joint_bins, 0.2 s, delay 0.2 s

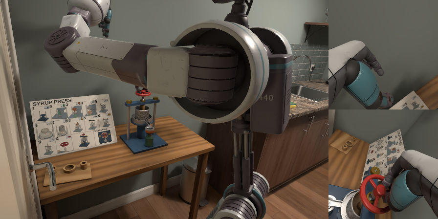R joints 58 62 -44 112 83 -66 -14, 628 -259 312, 1 1 -100, 60 80 1, 0, tips 12 53 148, 25 71 154, 9 56 79. L joints 98 10 -51 79 58 -93 26, 782 -121 625, 0 -1 -100, -86 51 0, 31, tips 22 -22 153, 22 -94 155, 8 -54 93. Torso joints 548. Base. Camera -184 685 705, 52 -77 -37, -80 -59 8

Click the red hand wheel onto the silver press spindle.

129 128 128 128 128 127 128 0 128 127 128 129 130 128 128 128 128 128 128 128 128 128 128 128 67 128 128 128 128 128 128 128 128 128 128 128 128 128
